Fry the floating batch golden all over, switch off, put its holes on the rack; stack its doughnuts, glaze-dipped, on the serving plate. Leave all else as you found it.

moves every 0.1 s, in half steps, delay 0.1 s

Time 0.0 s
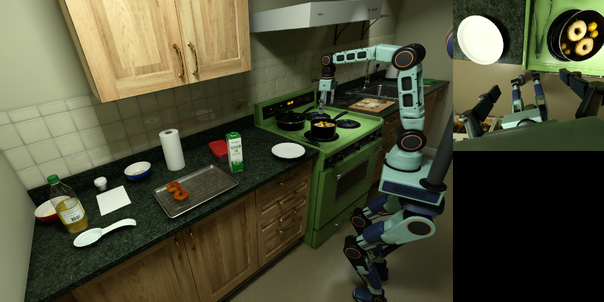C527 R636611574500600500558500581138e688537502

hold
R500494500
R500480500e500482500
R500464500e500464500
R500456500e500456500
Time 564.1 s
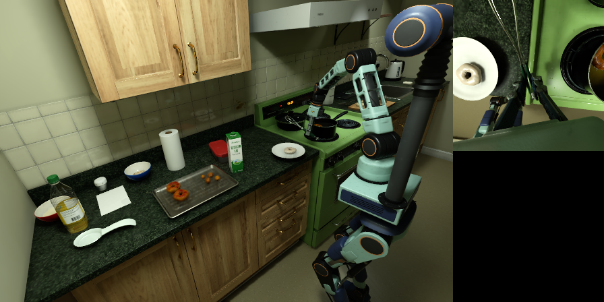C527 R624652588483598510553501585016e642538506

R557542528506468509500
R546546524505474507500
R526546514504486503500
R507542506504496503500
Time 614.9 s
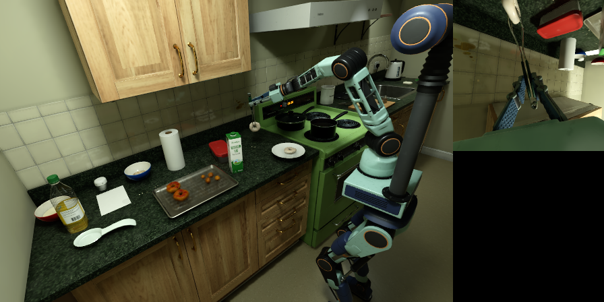C527 R530593580419540543471536411018e612534471

R458530469503526484500
R470530459506526483500
R479528453506526481500e498504442
R491526447508524483500e508498451
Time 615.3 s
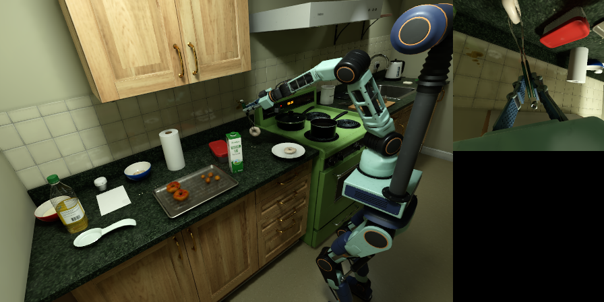C527 R522599571434547559459543420018e610535459

R499526447510522484500e537480487
R509524445510520484500e552472513
R514518442512518484500e542480505
R521518439513516486500e524490485
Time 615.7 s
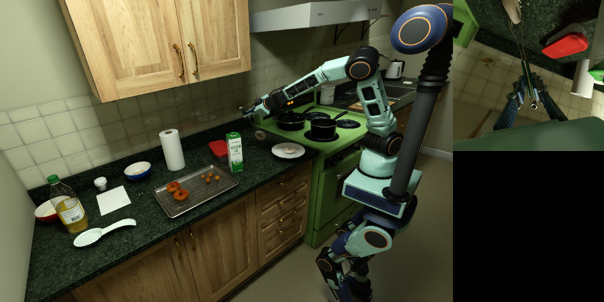C527 R523604559450549572453554431018e618531457

R527520438515514487500e510498471
R530518443515514487500e507502467
R532516445515512487500e505504466
R533514448517510487500
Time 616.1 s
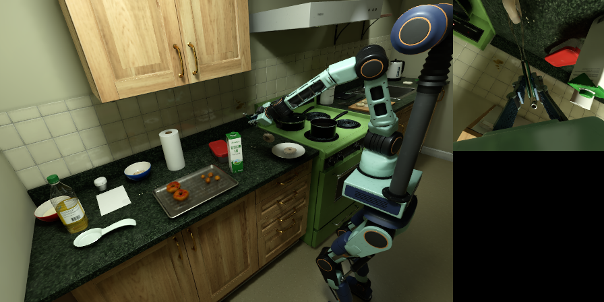C527 R529608545462544582452566442018e621531450

R536514446519510490500
R535514448519508490500
R535514450519506490500
R535514452516504491500
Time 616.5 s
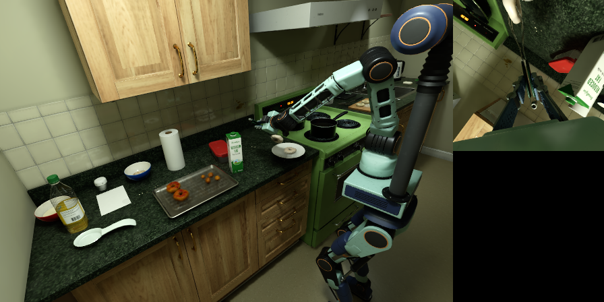C527 R537611534470534589454577455018e621532443

R534516456516502493500
R531516459516502493500e494514458
R529518461516502493500
R528522463515500495500
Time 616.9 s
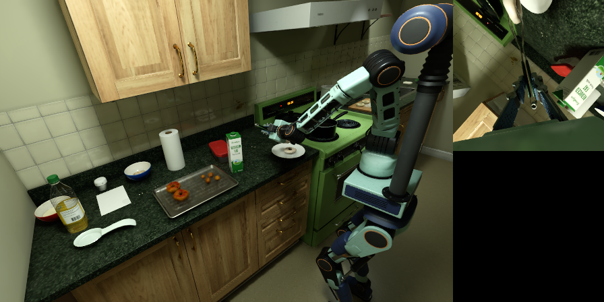C527 R544614524472525593458584465018e621535435

R528526465515500495500
R525524470511500496500
R519524475509500498500
R515520485505500497500
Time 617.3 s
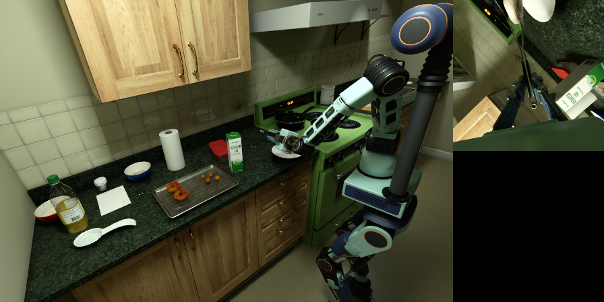C527 R549620517472517594460587472018e619539427

R510514492503500496500
R505506497
hold
hold
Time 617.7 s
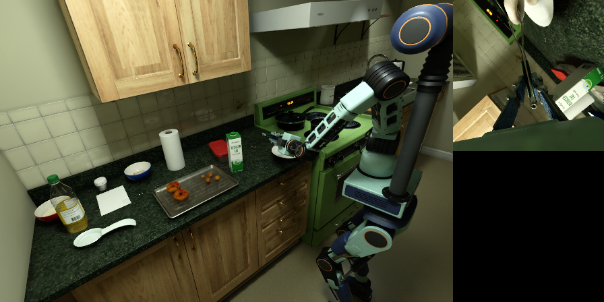C527 R551622516472516595461588473018e618540426

R500500500
hold
hold
hold
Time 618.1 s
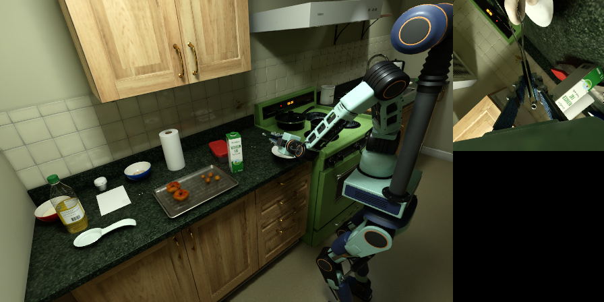C527 R551622516472516595461588473018e618540426

hold
hold
hold
hold
